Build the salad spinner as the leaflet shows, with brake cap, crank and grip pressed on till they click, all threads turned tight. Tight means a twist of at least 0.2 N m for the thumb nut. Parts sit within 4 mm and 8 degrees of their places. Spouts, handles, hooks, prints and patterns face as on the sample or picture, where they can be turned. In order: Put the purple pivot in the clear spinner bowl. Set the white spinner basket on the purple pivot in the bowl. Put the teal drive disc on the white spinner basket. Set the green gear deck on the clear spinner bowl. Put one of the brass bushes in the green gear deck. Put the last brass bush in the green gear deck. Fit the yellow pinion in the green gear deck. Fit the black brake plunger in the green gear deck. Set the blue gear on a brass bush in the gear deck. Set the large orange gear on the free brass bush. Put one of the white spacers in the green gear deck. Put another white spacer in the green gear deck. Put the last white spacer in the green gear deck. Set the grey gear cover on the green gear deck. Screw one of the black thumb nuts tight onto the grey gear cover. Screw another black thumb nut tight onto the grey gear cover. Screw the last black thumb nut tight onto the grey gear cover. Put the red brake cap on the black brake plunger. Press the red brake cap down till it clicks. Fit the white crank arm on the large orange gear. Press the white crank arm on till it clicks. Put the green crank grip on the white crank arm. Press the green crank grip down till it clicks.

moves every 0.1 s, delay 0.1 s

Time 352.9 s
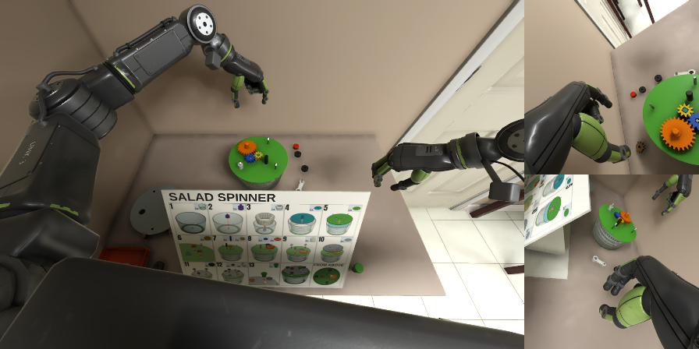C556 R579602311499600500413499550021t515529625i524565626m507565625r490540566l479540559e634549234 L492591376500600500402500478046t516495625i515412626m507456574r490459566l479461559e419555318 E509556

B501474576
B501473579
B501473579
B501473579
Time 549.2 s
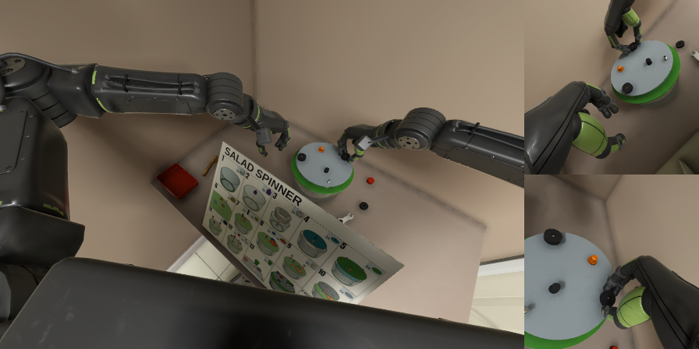C556 R566615344500600500469500595018t512530624i524563625m507563625r490543556l478542551e624554265 L507602338500600500417500444033t515477624i523429625m506429625r490460566l479461560e411544314 E509556

Rt500497500i500503500m500503500
Rt501496500i500505500m500505500
Rt503494500i500507500m500506500r500498504l501498503
Rt504495500l501497504
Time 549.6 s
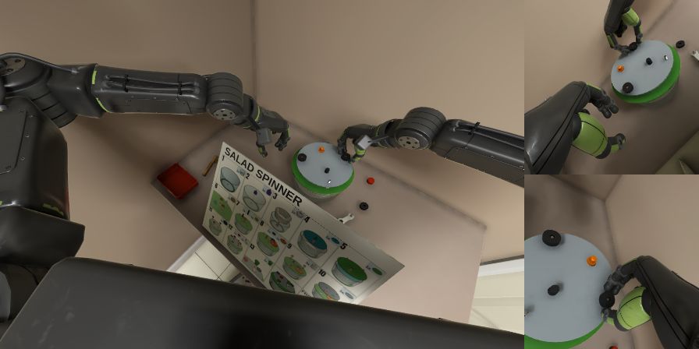C556 R566615344500600500470500595027t511525624i524567625m507567625r490543556l478542551e624554265 L507602338500600500417500444033t515477624i523429625m506429625r490460566l479461560e411544314 E509556

Rt503498500r500498507l500499503
Rr500500504l500500502
R500495499t501501500r500500504l500500502
R500489498
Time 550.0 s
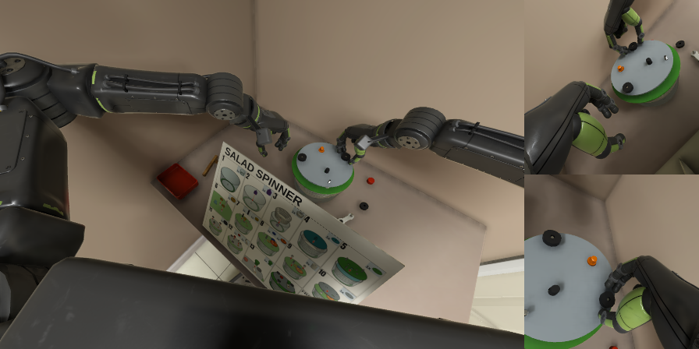C556 R566615344500600500470500595034t514522624i524571625m507570625r490541563l478540555e624554265 L507602338500600500417500444033t515477624i523429625m506429625r490460566l479461560e411544314 E509556

R503481495r500500502l500500502e502489497
R508475490r500500502
R517474482l500500502
R524478476r500499501
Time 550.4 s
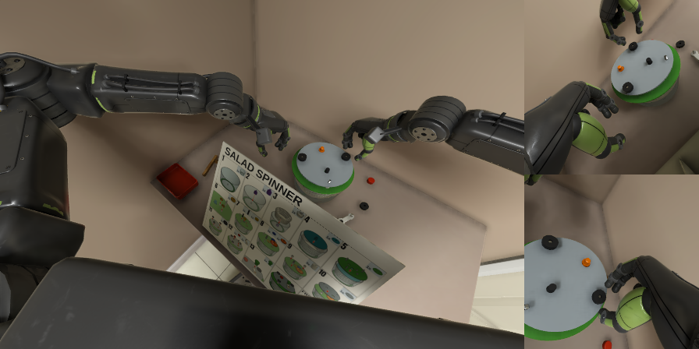C556 R569606341500600500470500595033t515523624i524571625m507570625r490541565l478540558e626550262 L507602337500600500417500444033t515477624i523429625m506429625r490460566l479461560e411544314 E509556

R528486472l501500501
R527492472
R521496478l501499501
R513498486
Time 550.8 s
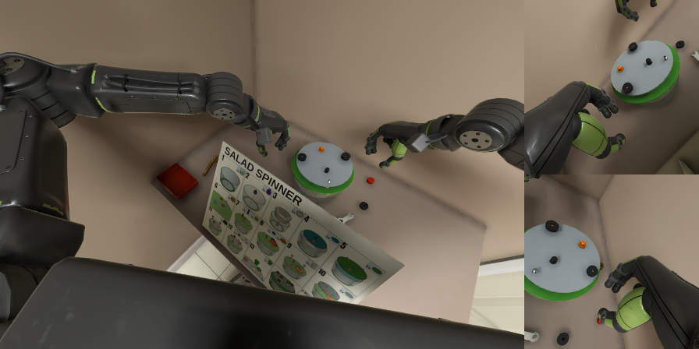C556 R580601330500600501470499595033t515523624i524571625m507570625r490540566l479540559e631549247 L507602338500600500417500444033t515477624i523429625m506429625r490460566l479461560e411544314 E509556

R505499493499500499500
hold
hold
hold
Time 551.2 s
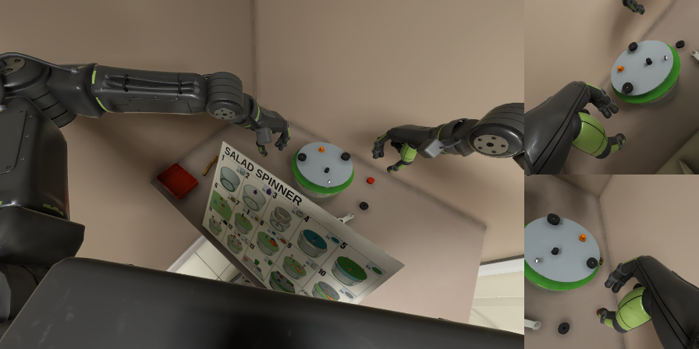C556 R583601327500600500470500595033t515523624i524571625m507570625r490540566l479539560e633549242 L507602338500600500417500444033t515477624i523429625m506429625r490460566l479461560e411544314 E509556

hold
hold
hold
R499498499
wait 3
B500500497
B500502489
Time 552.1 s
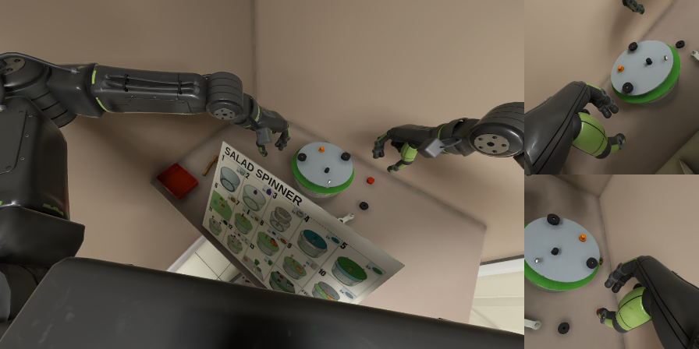C556 R583601327500600500470500595033t515523624i524571625m507570625r490540566l479539560e633549242 L507602338500600500417500444033t515477624i523429625m506429625r490460566l479461560e411544314 E509556

B501504477
B501506465
B501508453
B502510444
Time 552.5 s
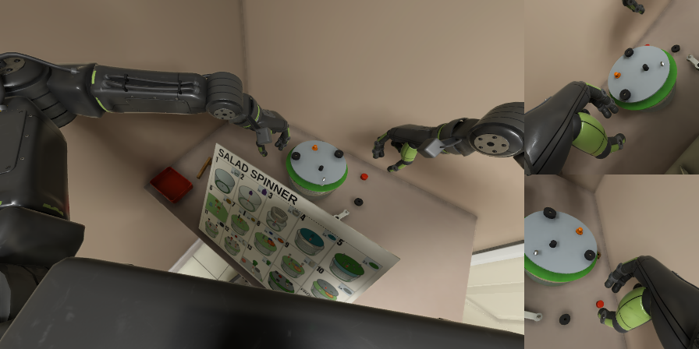C556 R583601327500600500470500595033t515523624i524571625m507570625r490540566l479539560e632549242 L507602338500600500417500444033t515477624i523429625m506429625r490460566l479461560e411544314 E509556

B502511436
R499499499 B502512430
B503512425
B503513423
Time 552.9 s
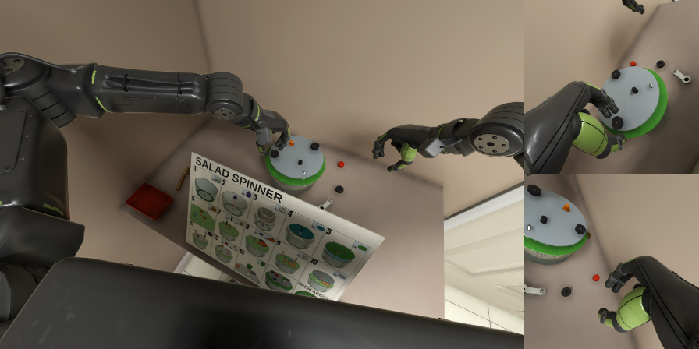C556 R583601327500600500470500595033t515523624i524571625m507570625r490540566l479539560e633549242 L507602338500600500417500444033t515477624i523429625m506429625r490460566l479461560e411544314 E509556

B503513422
B503513424
B503512427
B502511433
